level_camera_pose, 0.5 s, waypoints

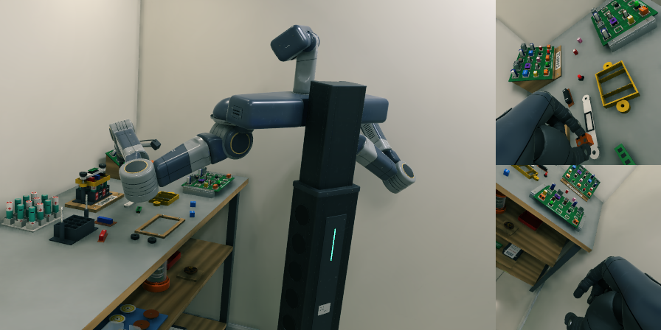R 339 488 2014, 0 100 0, -93 0 36, 11, tips 14 28 124, 15 66 125, 7 43 74, -10 40 66, -21 39 60. L -341 569 1726, -1 100 -1, -3 -1 -100, 2, tips 15 -33 124, 16 -58 126, 7 -44 65, -9 -41 58, -21 -40 52. Base. Camera 650, 2 26 97, 100 -9 0
R585622754500600500407500536011t500500500i500500500m500500500r500500500l500500500 L415642682499600499497499400002t500500500i500500500m500500500r500500500l500500500 B500500500

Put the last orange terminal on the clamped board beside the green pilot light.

R585622754500600500407500536012i500499500 L441642707500600500438500422000t501489497i502511496m500499497r499499499l500499499
